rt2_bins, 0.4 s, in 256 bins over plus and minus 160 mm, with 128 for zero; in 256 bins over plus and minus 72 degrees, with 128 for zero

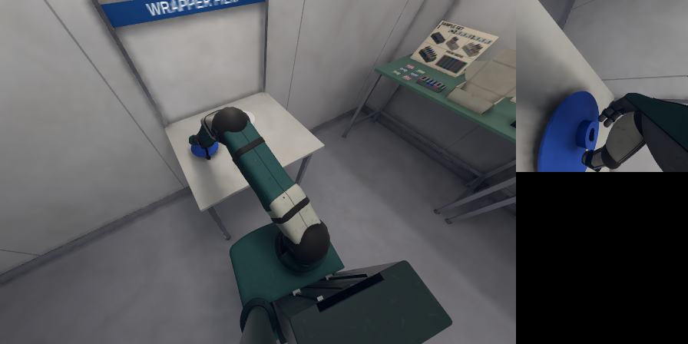R 754 210 59, 54 -33 -78, 53 85 0, 57, tips 15 11 124, 21 82 125, 4 83 126. Base. Camera 7 149 782, 52 -19 -83, -34 -94 0

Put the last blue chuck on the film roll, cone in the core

0 128 128 117 128 128 128 139 128 132 128 128 123 128 128 122 128 128 128 128
